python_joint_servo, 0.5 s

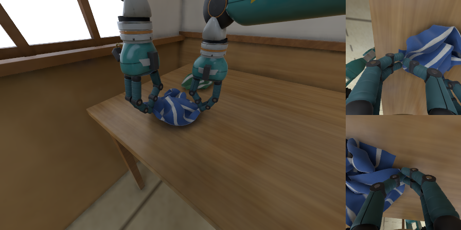R joints 76 35 -71 78 -102 83 -8, 507 -97 836, 0 0 -100, -42 -91 0, 0, tips 0 -5 146, 12 4 147, -12 5 148. L joints 88 39 -85 93 -91 76 36, 449 64 874, -1 -1 -100, 81 -58 -1, 0, tips 0 7 142, 12 -7 144, -12 -10 145. Torso joints 487. Base. Head 0 40. Camera 193 0 1054, 77 0 -64, 0 -100 0
right.servo_j([1.324, 0.616, -1.244, 1.357, -1.786, 1.440, -0.145])
right.gripper.move(0.000)
right.move_thumb(0.000, -0.005, 0.146)
right.move_index(0.012, 0.004, 0.147)
right.move_middle(-0.012, 0.005, 0.148)
left.servo_j([1.540, 0.688, -1.489, 1.621, -1.594, 1.319, 0.624])
left.gripper.move(0.000)
left.move_thumb(0.000, 0.007, 0.142)
left.move_index(0.012, -0.007, 0.144)
left.move_middle(-0.012, -0.010, 0.145)
torso.move(0.487)
base.move(0.000, 0.000, 0.000)
head.move(-0.001, 0.697)

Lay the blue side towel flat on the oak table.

right.servo_j([1.376, 0.639, -1.219, 1.386, -1.739, 1.509, -0.124])
right.move_thumb(0.000, 0.024, 0.128)
right.move_index(0.012, -0.019, 0.135)
right.move_middle(-0.012, -0.019, 0.134)
left.servo_j([1.538, 0.687, -1.490, 1.619, -1.594, 1.319, 0.622])
left.move_thumb(0.000, -0.010, 0.132)
left.move_index(0.012, 0.006, 0.138)
left.move_middle(-0.012, 0.007, 0.137)
head.move(0.001, 0.697)
